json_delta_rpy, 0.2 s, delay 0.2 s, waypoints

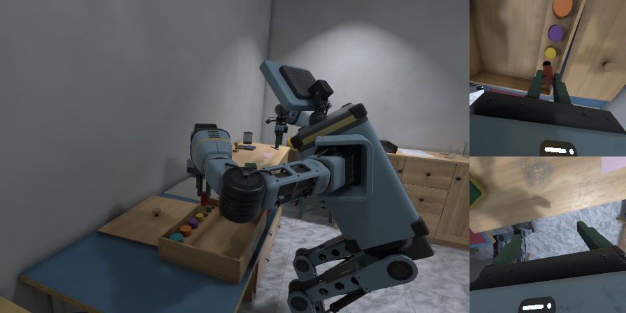R 357 -446 190, 0 0 -100, 0 -100 0, 110. L 484 300 129, 0 0 -100, 100 1 0, 22. Base. Camera 140 978 462, 32 -91 -25, -94 -34 5

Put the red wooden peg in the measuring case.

{"right": {"position": {"x": -0.3, "y": 0.3, "z": 0.4}}, "left": {"position": {"x": 0.7, "y": -8.2, "z": -32.4}, "rotation": {"roll": -0.4, "pitch": -0.2, "yaw": -0.2}, "grip": 0.13}, "base": {"forward": -0.2, "left": 0.7, "turn_left": 0.0}}
